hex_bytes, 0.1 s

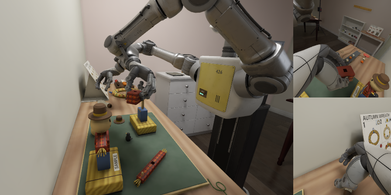R -262 218 818, -27 86 -44, -85 0 52, 50, tips 13 18 134, 26 84 136, 7 83 136, -11 43 71. L -30 135 440, -24 65 -72, -95 -1 31, 30, tips 15 -26 134, 25 -73 135, 7 -72 136, -11 -45 61. Base. Camera 1156, 1 31 95, 100 -3 0

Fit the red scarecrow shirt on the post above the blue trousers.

80080080080080080084A80080080080080080080080080080080080082F82579A756813890D9A80080080080080080080A80D7FB800800800800800800
